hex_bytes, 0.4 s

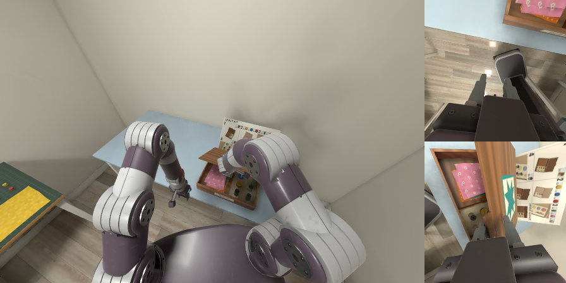R 100 655 425, 20 86 47, 30 -51 80, 37. L -155 754 311, 0 100 1, 93 0 -37, 39. Base. Camera 936, 0 72 69, 100 0 0

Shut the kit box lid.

7F65C193475A7F680C9BC800800800800800800956800800800
